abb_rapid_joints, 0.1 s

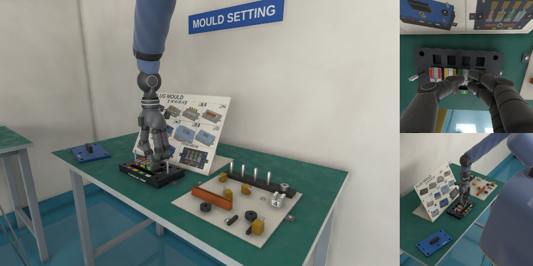R joints 105 29 -126 118 -59 -1 -113, 638 -125 847, 0 0 -100, 30 -95 0, 5, tips 0 -15 177, 15 13 179, -15 13 179. Torso joints 709. Base. Camera 378 -854 1136, 51 82 -26, 85 -53 -1
MoveAbsJ [105.4,29.0,-126.0,117.8,-59.1,-0.7,-113.4], vmax, fine, tool0;
g_MoveTo 5.4;
Set_thumb [0.0,-15.0,176.9];
Set_index [15.2,12.8,178.6];
Set_middle [-15.2,12.9,178.5];
Set_torso [709.2];
Set_base [0.0,0.0,0.0];

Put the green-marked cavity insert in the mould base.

MoveAbsJ [104.2,29.7,-124.4,117.7,-60.4,-1.3,-113.8], vmax, fine, tool0;
g_MoveTo 0.0;
Set_thumb [0.0,3.2,168.8];
Set_index [15.2,-1.8,172.4];
Set_middle [-15.2,-1.6,172.3];
Set_torso [708.0];
